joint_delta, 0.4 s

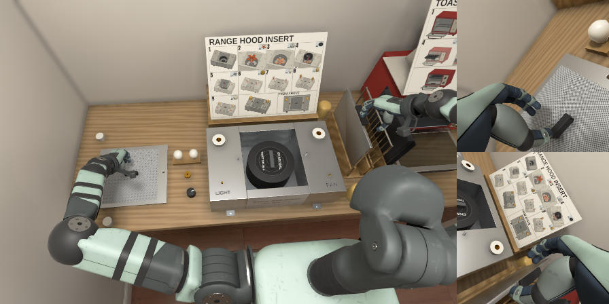R joints 170 54 33 112 52 -26 -57, 460 -272 319, 1 0 -100, 90 43 1, 48, tips 12 9 105, 20 69 106, 5 70 105, -8 34 55. L joints 154 64 -8 89 16 -13 -68, 485 524 82, -1 0 -100, -100 2 1, 31, tips 13 -18 104, 20 -61 105, 5 -61 105, -8 -34 56. Torso joints 743. Base. Camera 24 198 975, 48 -5 -87, -8 -100 1

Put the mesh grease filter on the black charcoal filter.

R500500500500500500500501t500500500i500500500m500500500r500500500 L422518530491463535497499t500500501i500501500m500500500r500500500 B500500500
